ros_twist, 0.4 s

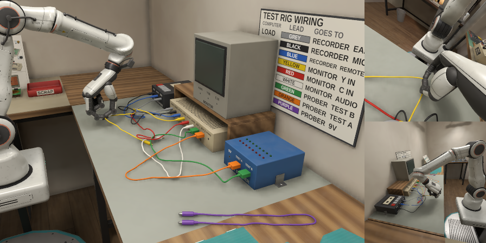R 427 57 35, 8 -14 -99, -99 -8 -7, 0, tips 25 57 155, 27 73 157, 9 64 89, -15 61 80, -31 60 72. Base. Camera 223 -1093 519, 39 83 -40, 90 -43 0

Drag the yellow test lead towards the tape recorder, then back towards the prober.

twist: {linear: {x: -0.011, y: 0.026, z: -0.003}, angular: {x: 0.01, y: 0.01, z: 0.03}}
gripper: {position: 0.000}
thumb: {thumb_x: 0.000, thumb_y: 0.000, thumb_z: 0.000}
index: {index_x: 0.000, index_y: 0.000, index_z: 0.000}
middle: {middle_x: 0.000, middle_y: 0.000, middle_z: 0.000}
ring: {ring_x: 0.000, ring_y: 0.000, ring_z: 0.000}
little: {little_x: 0.000, little_y: 0.000, little_z: 0.000}
cmd_vel: {linear: {x: 0.000, y: 0.000}, angular: {z: 0.000}}
